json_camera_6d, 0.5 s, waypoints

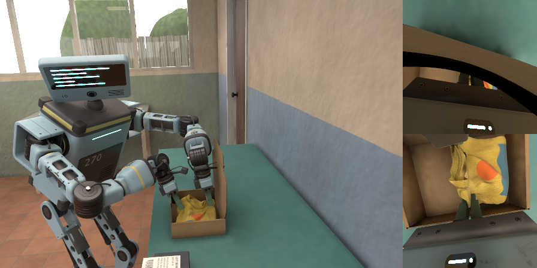R -86 299 1268, 43 88 19, 16 13 -98, 6. L 36 288 1287, 22 95 23, 17 20 -97, 6. Base. Camera 693, -3 -96 -27
{"right": {"position": [-0.086, 0.299, 1.268], "rotation": [0.890, -0.449, 0.084, 0.159, 0.132, -0.978], "gripper": 0.006}, "left": {"position": [0.036, 0.288, 1.287], "rotation": [0.960, -0.256, 0.115, 0.169, 0.200, -0.965], "gripper": 0.006}, "base": [0.000, 0.000, 0.000]}

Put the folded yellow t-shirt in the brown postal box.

{"right": {"position": [-0.088, 0.318, 1.302], "rotation": [0.896, -0.438, 0.072, 0.157, 0.161, -0.974], "gripper": 0.004}, "left": {"position": [0.033, 0.307, 1.321], "rotation": [0.963, -0.248, 0.109, 0.165, 0.221, -0.961], "gripper": 0.006}, "base": [0.000, 0.000, 0.000]}
